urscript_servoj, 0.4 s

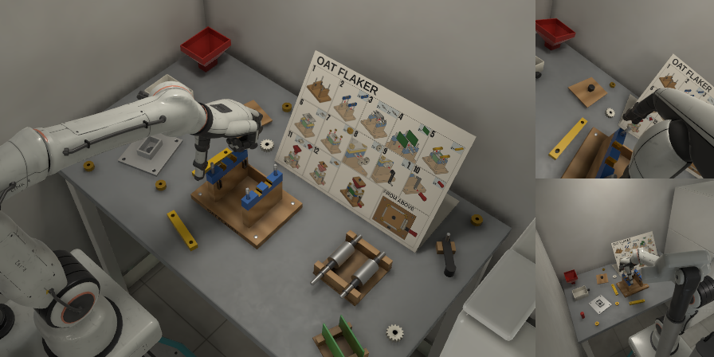R joints 2 -18 128 -7 38 -13, 525 12 996, 1 1 -100, 100 -1 1, 136, tips 21 -15 175, 33 143 179, 9 149 178, -14 57 94, -30 55 85. Torso joints 418. Base. Camera -110 -724 2101, 45 43 -78, 67 -74 -2
servoj([0.0337, -0.3125, 2.2270, -0.1271, 0.6619, -0.2236])
rq_move(0)
set_thumb([0.021, -0.015, 0.175])
set_index([0.033, 0.143, 0.179])
set_middle([0.009, 0.149, 0.178])
set_ring([-0.014, 0.057, 0.094])
set_little([-0.030, 0.055, 0.085])
set_torso([0.418])
set_base([0.000, 0.000, 0.0000])

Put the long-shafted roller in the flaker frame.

servoj([0.0552, -0.3380, 2.1949, -0.3180, 0.7188, 0.0080])
rq_move(53)
set_thumb([0.021, 0.003, 0.176])
set_index([0.033, 0.129, 0.178])
set_middle([0.009, 0.128, 0.178])
set_base([0.000, 0.000, 0.0002])
